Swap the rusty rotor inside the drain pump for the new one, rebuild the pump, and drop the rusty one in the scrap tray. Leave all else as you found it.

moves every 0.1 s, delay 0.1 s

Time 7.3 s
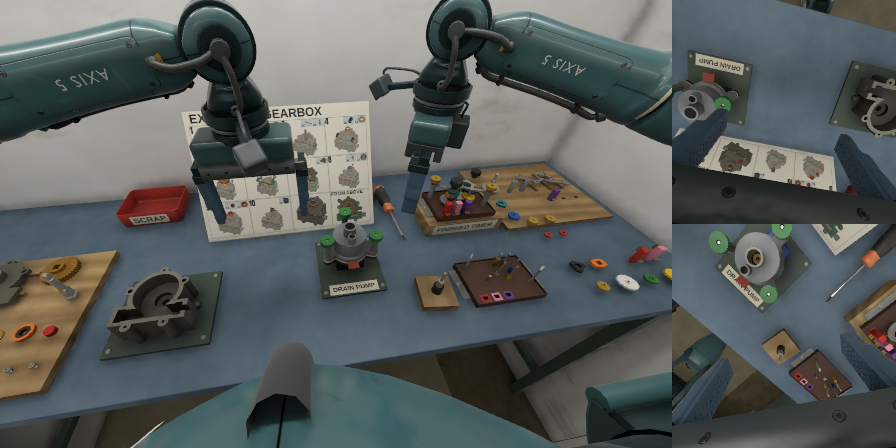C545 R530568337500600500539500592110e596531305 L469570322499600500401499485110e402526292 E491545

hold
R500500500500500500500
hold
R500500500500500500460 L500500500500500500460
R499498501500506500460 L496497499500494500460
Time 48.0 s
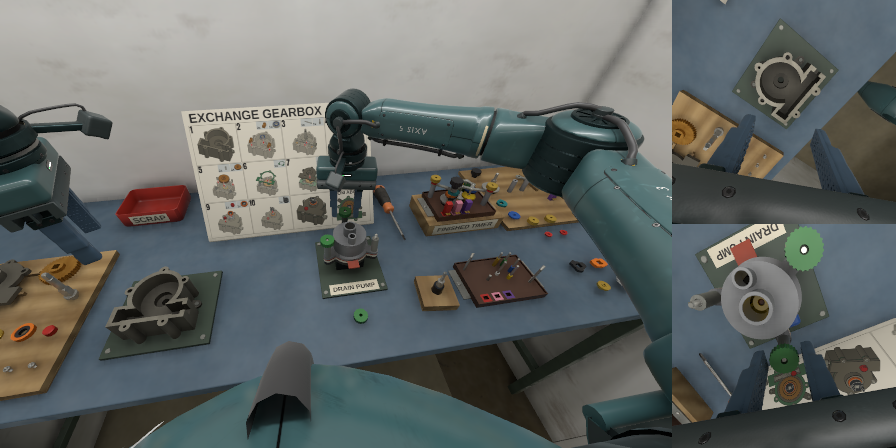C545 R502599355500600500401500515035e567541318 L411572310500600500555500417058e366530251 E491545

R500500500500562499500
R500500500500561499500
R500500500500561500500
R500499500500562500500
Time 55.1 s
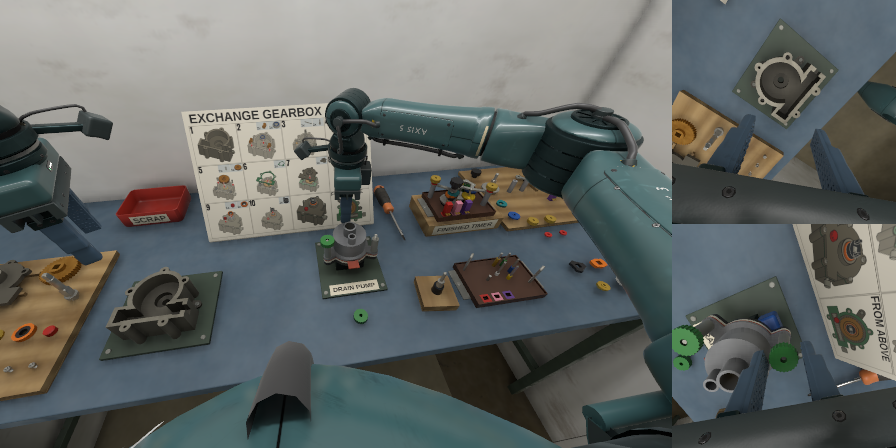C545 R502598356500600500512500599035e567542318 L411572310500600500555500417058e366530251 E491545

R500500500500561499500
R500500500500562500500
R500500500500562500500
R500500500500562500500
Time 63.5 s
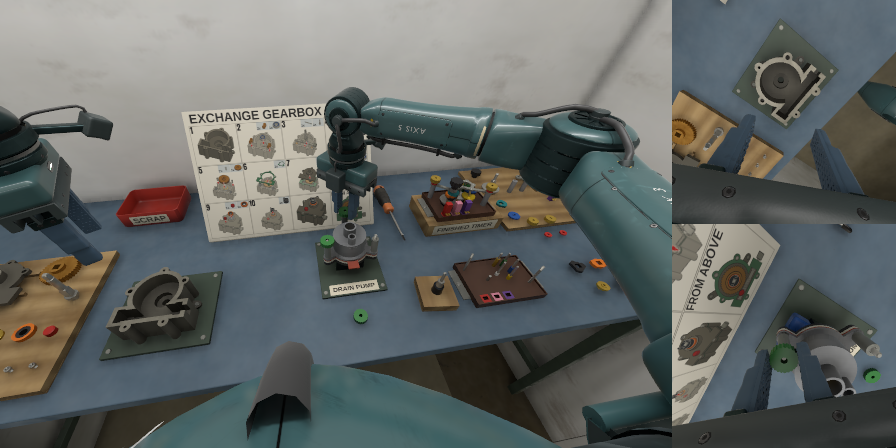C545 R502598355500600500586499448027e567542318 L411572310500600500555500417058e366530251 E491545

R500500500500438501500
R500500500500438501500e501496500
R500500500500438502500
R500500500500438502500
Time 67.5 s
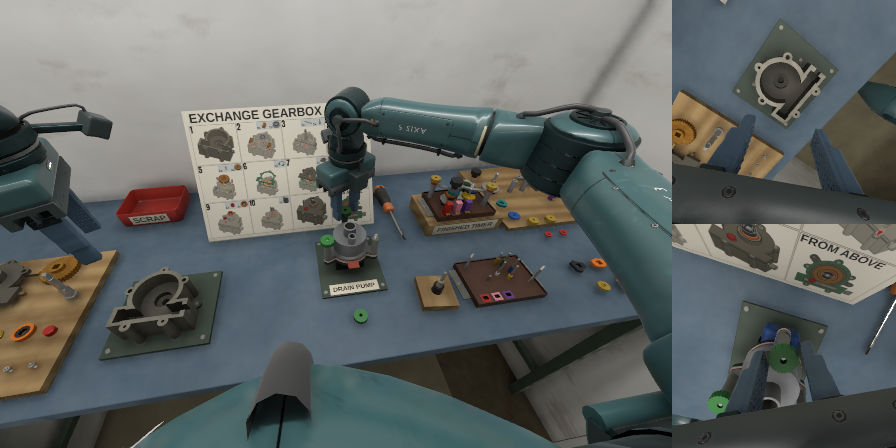C545 R502598355500600500584500554035e567542318 L411572310500600500555500417058e366530251 E491545

R500500500500562499500
R500500500500562500500
R500500500500562500500
R500500500500561499500
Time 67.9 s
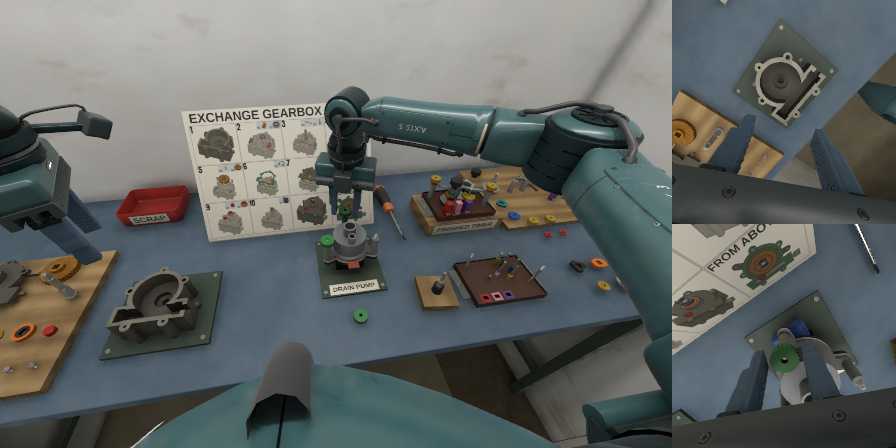C545 R502598355500600500595500468035e567541318 L411572310500600500555500417058e366530251 E491545

R500500500499561499500
R500500500499562499500
R500500500500562500500
R500500500500558500500
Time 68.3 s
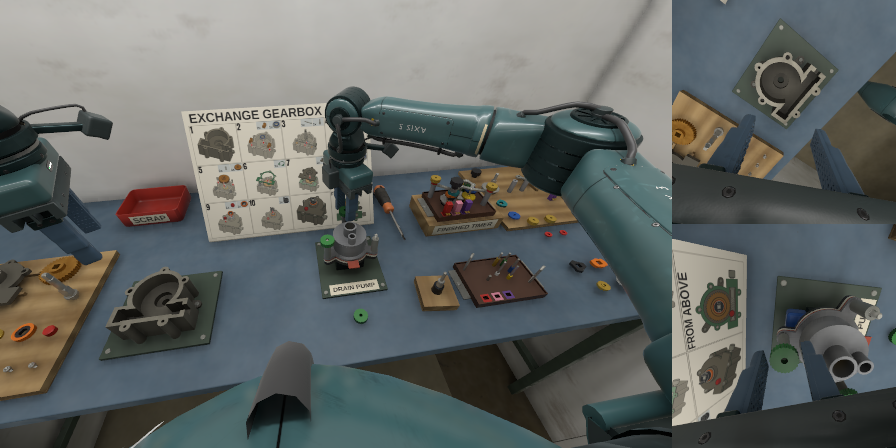C545 R502598356500600499536499407035e567541318 L411572310500600500555500417058e366530251 E491545

R500500500500537500500
R500500500500515499500
hold
R500500500500500500500
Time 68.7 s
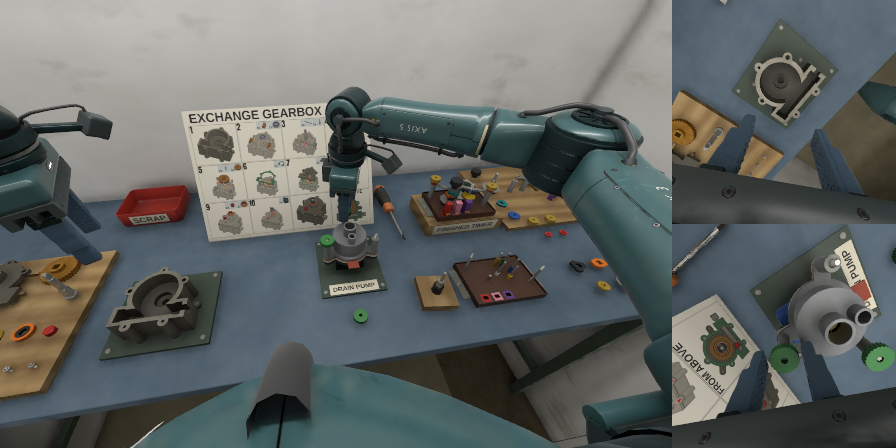C545 R502598355500600500482500402035e567541318 L411572310500600500555500417058e366530251 E491545

R500500500500495501465
R500500500500475501500
R500500500500452500500
R500499500500440500500
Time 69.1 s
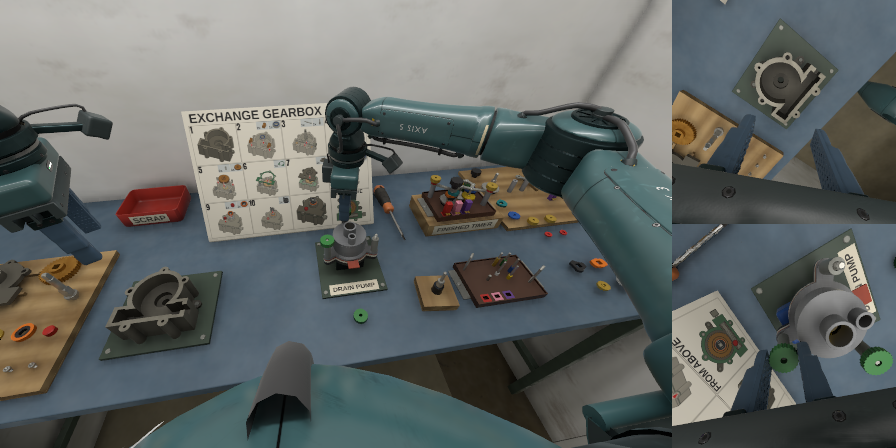C545 R502598355500600500495500400027e567541318 L411572310500600500555500417058e366530251 E491545

R500499500500438501500
R500499500500438501500
R500499500500437501500
R500499500500437501500
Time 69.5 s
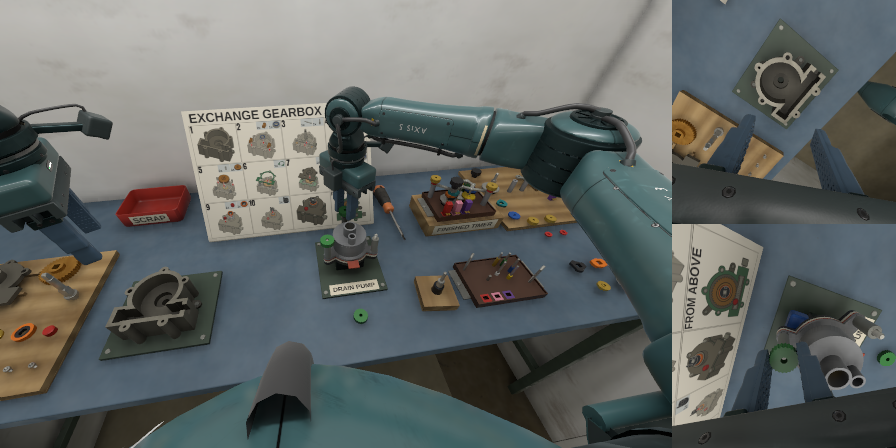C545 R502598355500600500573500432026e567542318 L411572310500600500555500417058e366530251 E491545

R500499500500437501500
R500498501501437501500e501496500
R500498501500437501500
R500498501500437502500
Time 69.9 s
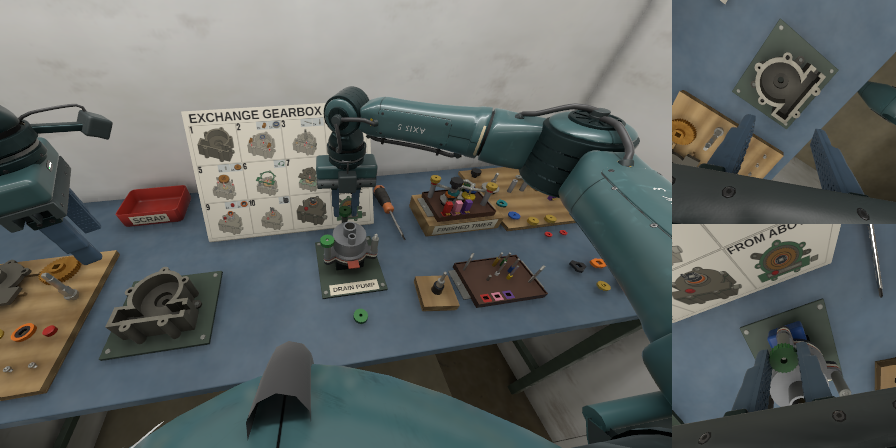C545 R502598355501600500599499515026e567541318 L411572310500600500555500417058e366530251 E491545

R500498501500438502500
R500498500500437502500
R500498500500437501500
R500497500500437501500
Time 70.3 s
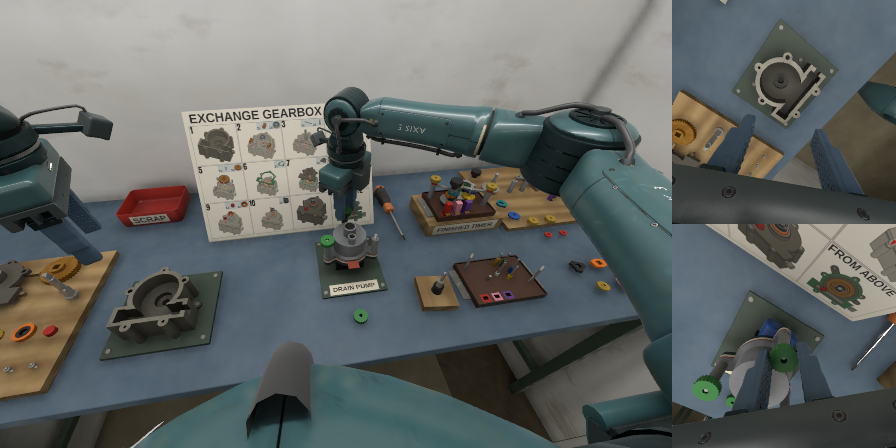C545 R502598355501600500550499586026e567541318 L411572310500600500555500417058e366530251 E491545

R500497500500437501500
R500497500499437501500
R500497500499437501500
R500497500499437501500
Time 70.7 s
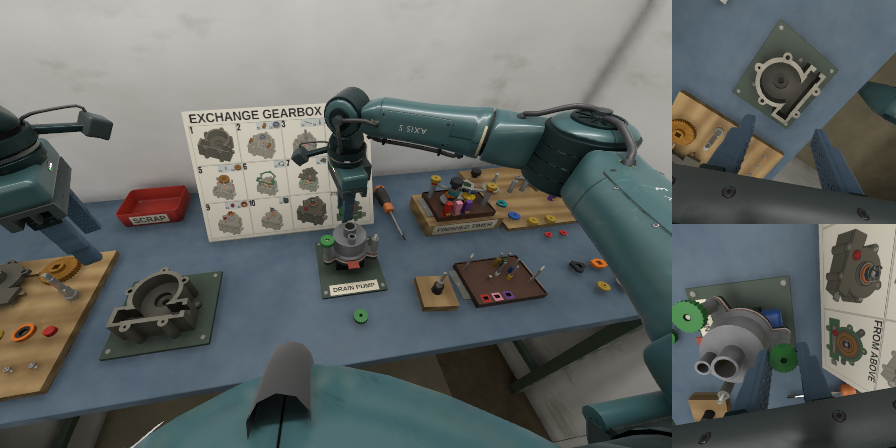C545 R502598355501600501464500593026e567542318 L411572310500600500555500417058e366530251 E491545

R500497500500442501500
R500497500500462500500
R500498500500484500500
hold
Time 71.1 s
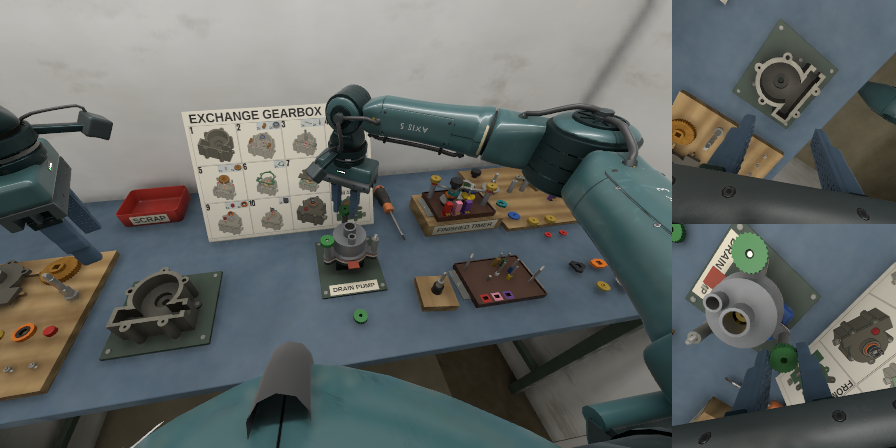C545 R502597356500600501410499543026e568542318 L411572310500600500555500417058e366530251 E491545

hold
hold
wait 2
R500501499
hold
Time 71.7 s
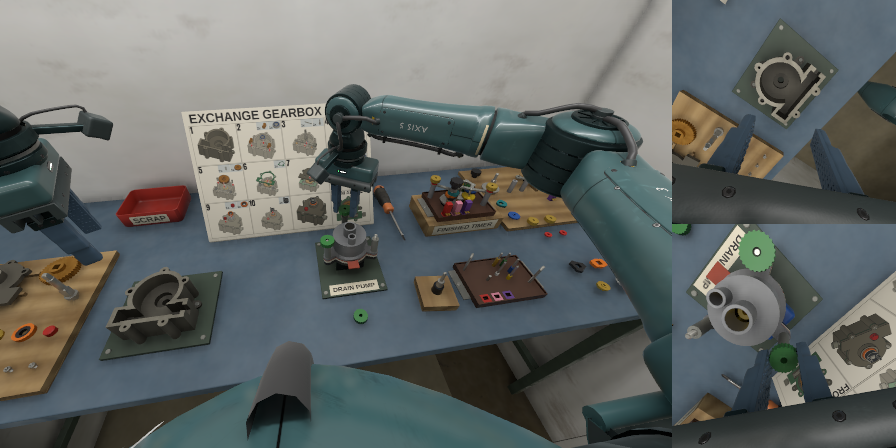C545 R502597356500600500408500540026e567542318 L411572310500600500555500417058e366530251 E491545

hold
hold
R500492500
R499484499500502500500
R493480494500511500500
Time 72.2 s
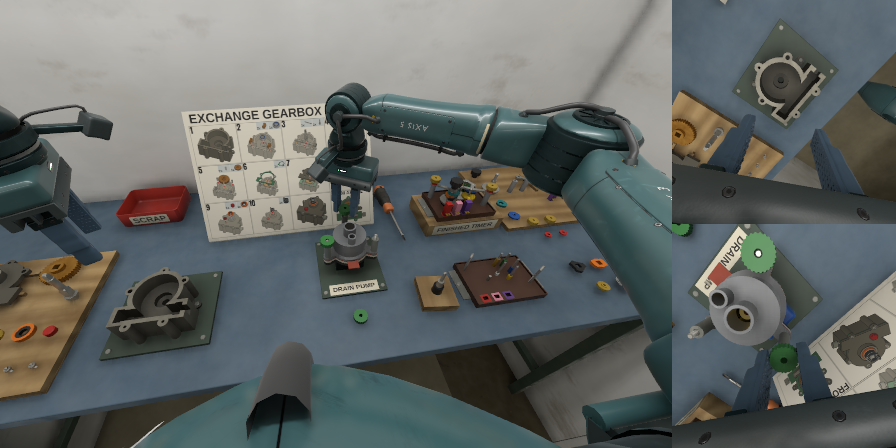C545 R502595355500600500408500540026e568541318 L411572310500600500555500417058e366530251 E491545

R484482487500521500500e492487501
R472489478500529499500
R463497471500533499500
R458503467500533499500
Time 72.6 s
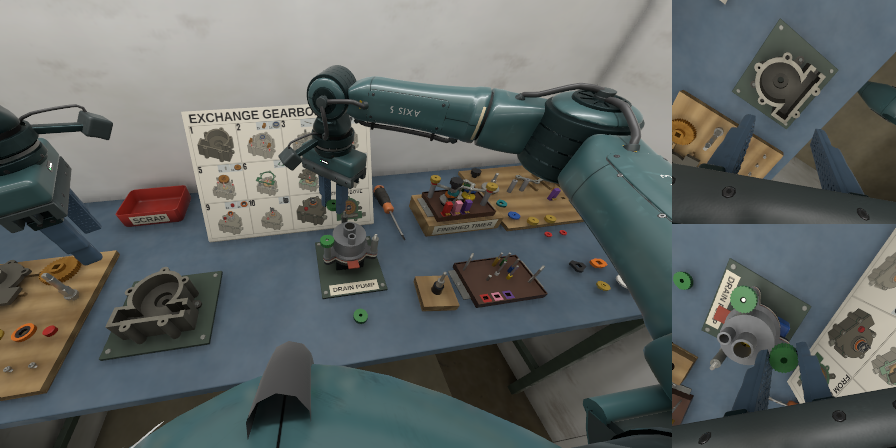C545 R493589349500600500426500567026e564537318 L411572310500600500555500417058e366530251 E491545

R458504467500534500500
R459508467500535500500
R461512468500537500500
R464518472500538500500
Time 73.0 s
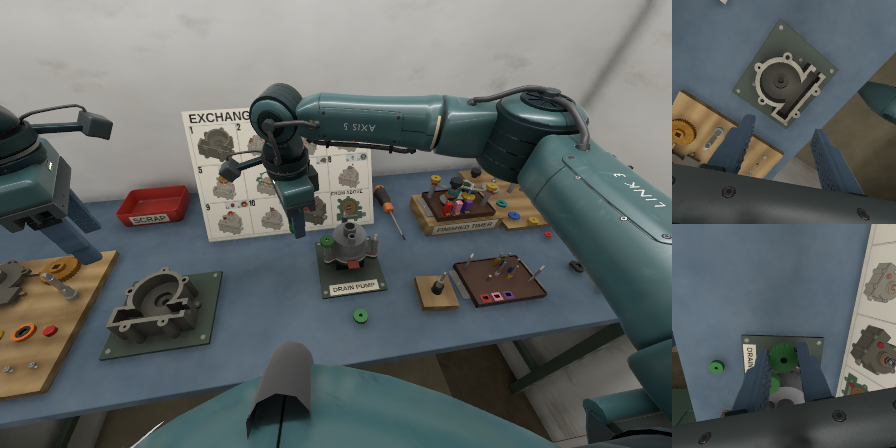C545 R476592335501600501466500594026e551537319 L411572310500600500555500417058e366530251 E491545

R468523475500539500500
R474531479500538500500
R479536483500538500500
R485542488500538500500
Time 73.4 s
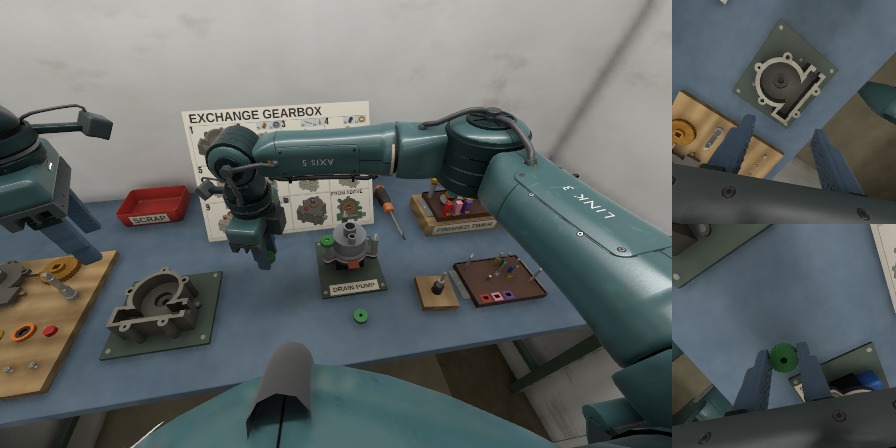C545 R464603325501600500520500598026e539542318 L411572310500600500555500417058e366530251 E491545

R490546492500537500500
R495541495500530500500
R498531498500520500500
R499520499501510500500
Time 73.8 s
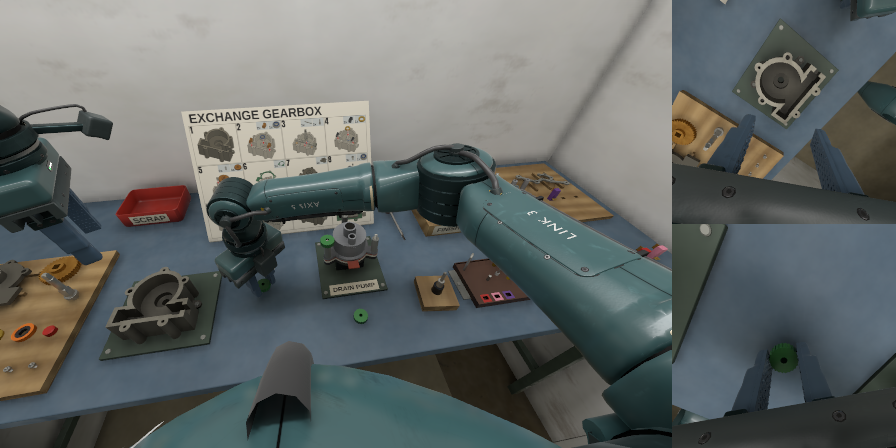C545 R460620322501600499562500578026e534551316 L411572310500600500555500417058e366530251 E491545

R500512500
hold
hold
hold
R500501501500500500512
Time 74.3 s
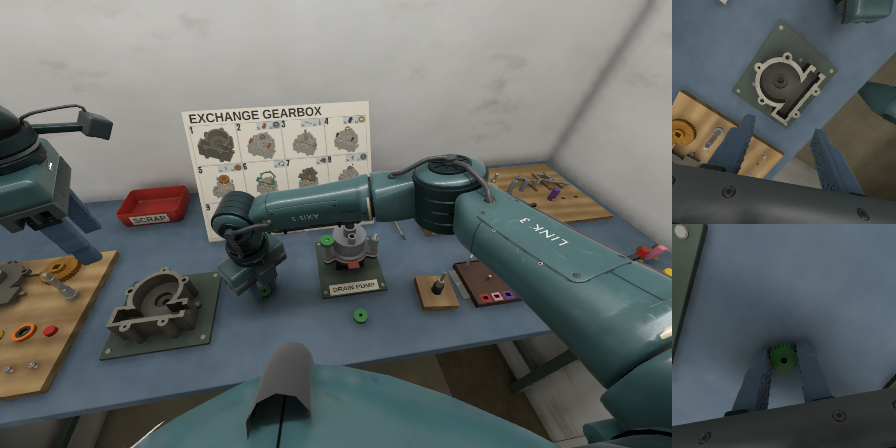C545 R460624322501600500566499575026e533554316 L411572310500600500555500417058e366530251 E491545

hold
hold
hold
R501495500
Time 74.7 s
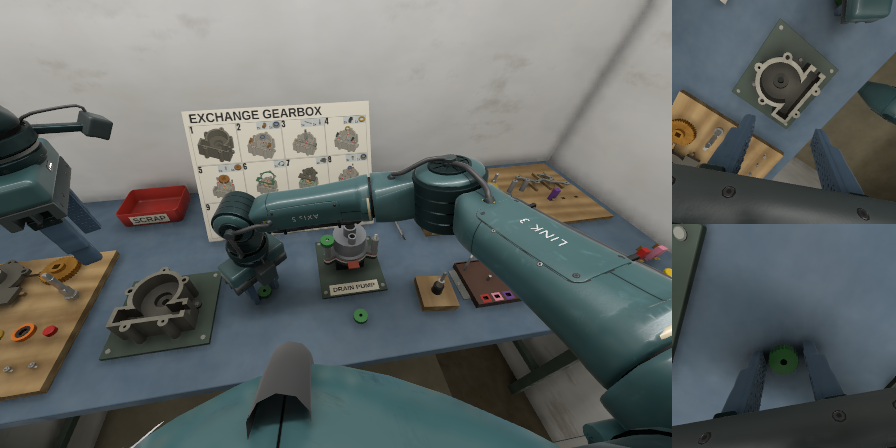C545 R460624322501600500567499575038e533554316 L411572310500600500555500417058e366530251 E491545

R500487500
R501479500500506500500
R502475501500517500500
R505472502500527500500
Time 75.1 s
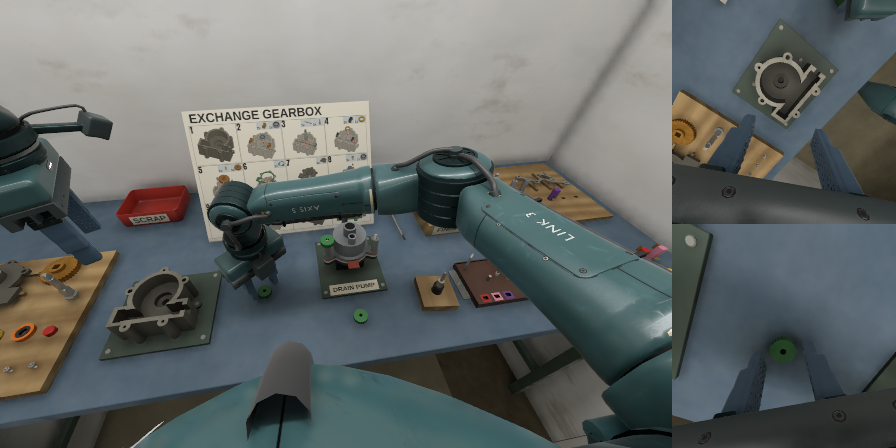C545 R460618322501600500571499571038e534552316 L411572310500600500555500417058e366530251 E491545

R509470504499534500500
R515470506499538500500
R519473507500539499500
R523476509500539499500
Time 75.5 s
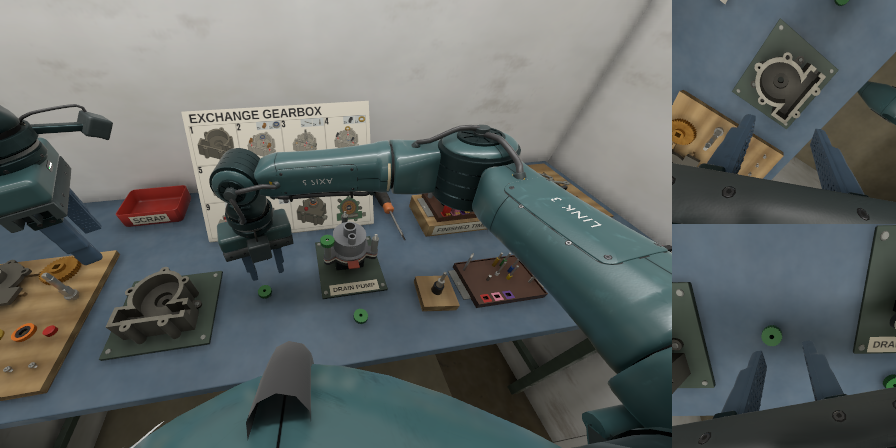C545 R465606324500600500596500528038e539546318 L411572310500600500555500417058e366530251 E491545

R526478510500539499500
R529481511500539500500
R532483512500539500500
R534486513500539499500
